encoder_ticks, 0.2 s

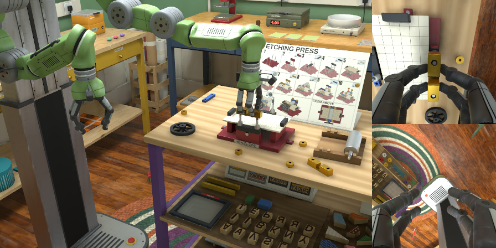R joints -3 -56 87 84 113 155 -112, 342 -193 196, 0 0 -100, -65 -76 0, 48, tips 18 -32 146, 18 32 147, -18 32 146, -18 -32 147. L joints 5 42 27 21 145 109 -131, 658 241 131, 0 0 -100, -1 -100 0, 13, tips 19 14 146, 18 -15 146, -18 -15 146, -18 14 146. Torso joints 820. Base. Camera 1160 -976 715, -48 76 -43, 86 52 -4
2014,1407,3040,3007,3339,3810,768,48,18,-32,146,18,32,147,-18,32,146,-18,-32,147,2105,2526,2351,2285,3698,3292,559,13,19,14,146,18,-15,146,-18,-15,146,-18,14,146,820,0,0,2048

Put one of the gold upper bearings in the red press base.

2014,1406,3040,3008,3340,3810,768,48,18,-32,146,18,32,147,-18,32,146,-18,-32,147,2106,2526,2343,2286,3702,3283,564,0,18,-19,125,18,32,113,-18,30,114,-18,-30,114,820,0,0,2048
